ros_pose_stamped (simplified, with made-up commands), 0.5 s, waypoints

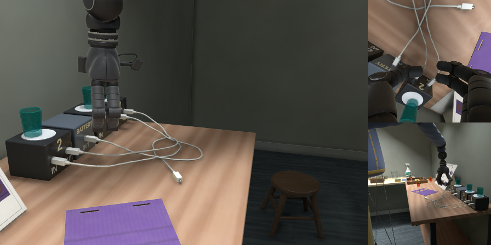R 664 318 109, 4 5 -100, -92 40 -1, 26, tips 0 -25 158, 15 23 160, -15 24 160. Camera 11 694 365, 68 -66 -31, -69 -72 2
pose: {position: {x: 0.6637, y: 0.3179, z: 0.1088}, orientation: {x: -0.546, y: 0.837, z: 0.012, w: 0.030}}
gripper: {position: 0.0258}
thumb: {thumb_x: 0.0000, thumb_y: -0.0249, thumb_z: 0.1582}
index: {index_x: 0.0152, index_y: 0.0232, index_z: 0.1600}
middle: {middle_x: -0.0152, middle_y: 0.0237, middle_z: 0.1602}

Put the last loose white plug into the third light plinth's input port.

pose: {position: {x: 0.6246, y: 0.2891, z: 0.1307}, orientation: {x: -0.719, y: 0.695, z: 0.020, w: 0.022}}
gripper: {position: 0.0261}
thumb: {thumb_x: 0.0000, thumb_y: -0.0250, thumb_z: 0.1582}
index: {index_x: 0.0152, index_y: 0.0234, index_z: 0.1599}
middle: {middle_x: -0.0152, middle_y: 0.0240, middle_z: 0.1596}
